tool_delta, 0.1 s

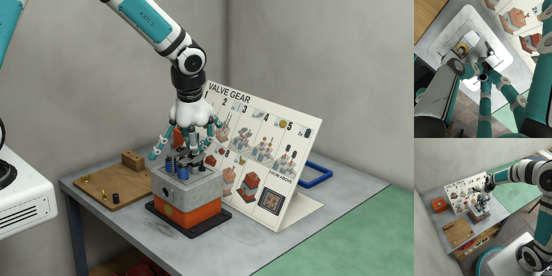R -40 557 1144, 3 98 19, 59 13 -80, 10, tips 0 -14 146, 103 -33 137, 11 7 145, -3 12 145, -100 -33 140. Base. Camera 755, -1 42 91, 100 1 0

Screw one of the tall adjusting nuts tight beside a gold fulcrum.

R501500499500500546490t501523485i494502504m482488487r503479489l501500500 B500500500
